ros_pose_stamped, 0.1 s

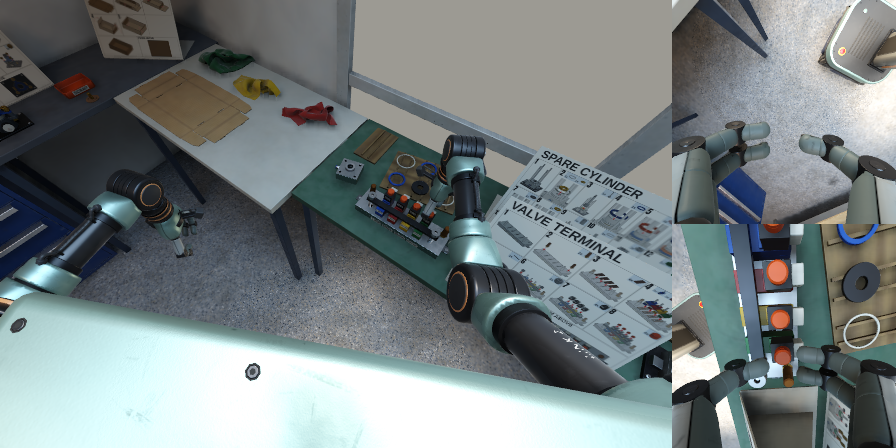R 603 -191 120, 2 -1 -100, 88 -47 2, 26, tips 0 -23 130, 12 20 131, -12 20 131. L 384 460 124, 2 1 -100, -92 -38 -2, 27, tips 0 23 129, 12 -21 130, -12 -21 131. Base. Camera 120 12 788, 50 8 -86, 17 -99 0
right_pose: {position: {x: 0.6033, y: -0.1906, z: 0.1203}, orientation: {x: 0.857, y: 0.515, z: 0.009, w: 0.008}}
right_gripper: {position: 0.0257}
right_thumb: {thumb_x: 0.0000, thumb_y: -0.0230, thumb_z: 0.1299}
right_index: {index_x: 0.0115, index_y: 0.0201, index_z: 0.1307}
right_middle: {middle_x: -0.0115, middle_y: 0.0196, middle_z: 0.1308}
left_pose: {position: {x: 0.3839, y: 0.4596, z: 0.1239}, orientation: {x: -0.831, y: 0.556, z: -0.006, w: 0.010}}
left_gripper: {position: 0.0272}
left_thumb: {thumb_x: 0.0000, thumb_y: 0.0231, thumb_z: 0.1291}
left_index: {index_x: 0.0115, index_y: -0.0212, index_z: 0.1304}
left_middle: {middle_x: -0.0115, middle_y: -0.0212, middle_z: 0.1310}
base: {forward: 0.0000, left: 0.0000, turn_left: 0.000}

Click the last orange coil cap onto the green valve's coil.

right_pose: {position: {x: 0.6201, y: -0.1672, z: 0.1525}, orientation: {x: 0.857, y: 0.515, z: 0.002, w: 0.001}}
right_gripper: {position: 0.0551}
right_thumb: {thumb_x: 0.0000, thumb_y: -0.0370, thumb_z: 0.1355}
right_index: {index_x: 0.0115, index_y: 0.0400, index_z: 0.1408}
right_middle: {middle_x: -0.0115, middle_y: 0.0395, middle_z: 0.1409}
left_pose: {position: {x: 0.3840, y: 0.4599, z: 0.1236}, orientation: {x: -0.831, y: 0.556, z: -0.006, w: 0.010}}
left_gripper: {position: 0.0273}
left_thumb: {thumb_x: 0.0000, thumb_y: 0.0233, thumb_z: 0.1292}
left_index: {index_x: 0.0115, index_y: -0.0214, index_z: 0.1303}
left_middle: {middle_x: -0.0115, middle_y: -0.0213, middle_z: 0.1310}
base: {forward: -0.0001, left: 0.0000, turn_left: 0.000}
